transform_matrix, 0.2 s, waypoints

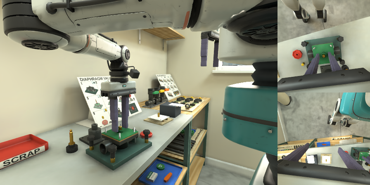R 322 -280 1150, 0 0 -100, 0 100 0, 128. L 452 164 913, 0 0 -100, -13 99 0, 38. Base. Camera 11 480 1113, 73 -67 -13, -68 -73 0
right matrix: -1.000 0.000 0.000 0.322 0.000 1.000 0.001 -0.280 0.000 0.001 -1.000 1.150; gripper: 0.128
left matrix: -0.992 -0.127 0.002 0.452 -0.127 0.992 -0.001 0.164 -0.002 -0.001 -1.000 0.913; gripper: 0.038
base: 0.000 0.000 0.000

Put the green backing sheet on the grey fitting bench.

left matrix: -0.992 -0.126 0.002 0.452 -0.126 0.992 0.000 0.164 -0.002 -0.001 -1.000 0.906
